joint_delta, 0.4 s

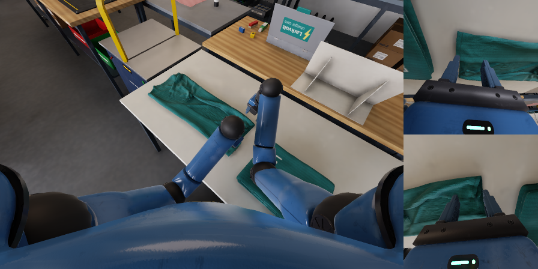R joints 5 23 104 0 -115 -141, 575 -259 111, 21 -3 -98, -69 -71 -13, 55. L joints -48 18 110 -8 -111 -1, 429 -123 112, 29 -12 -95, 69 72 12, 50. Torso joints 627. Base. Head 0 60. Camera 97 2 736, 50 0 -87, 0 -100 0

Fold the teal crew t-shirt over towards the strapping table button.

R512499457521522496500 L490505450499509516500 B500500500
